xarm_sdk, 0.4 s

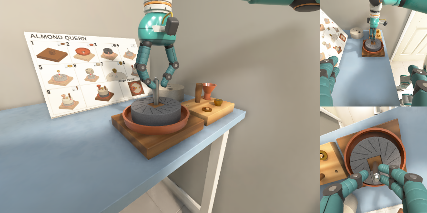R 488 -223 932, 1 0 -100, 10 100 1, 18, tips 0 -18 146, 12 17 147, -12 17 146. L 454 143 1132, 7 -83 -56, -100 -8 0, 126, tips 0 75 145, 12 -74 147, -12 -74 147. Base. Head -31 22. Camera 182 -48 1005, 80 -48 -37, -51 -86 0
right.set_servo_cartesian([487.6, -223.0, 931.8, 179.7, 0.4, 174.4])
right.set_gripper_position(122)
right.move_thumb(0.0, -18.2, 145.6)
right.move_index(11.5, 17.0, 146.7)
right.move_middle(-11.5, 17.0, 146.5)
left.set_servo_cartesian([454.3, 142.6, 1131.6, -179.7, -56.1, -85.6])
left.set_gripper_position(850)
left.move_thumb(0.0, 75.1, 145.4)
left.move_index(11.5, -74.1, 146.5)
left.move_middle(-11.5, -74.1, 146.5)
base.move(0.0, 0.0, 0.0)
head.move(-31.0, 21.9)

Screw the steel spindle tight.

right.set_servo_cartesian([489.3, -221.8, 931.4, 180.0, 0.3, 227.3])
right.move_thumb(0.0, -18.6, 145.6)
right.move_index(11.5, 16.9, 146.7)
right.move_middle(-11.5, 17.2, 146.5)
left.set_servo_cartesian([454.4, 142.6, 1131.3, -179.8, -56.1, -85.5])
base.move(-0.1, -0.1, 0.0)
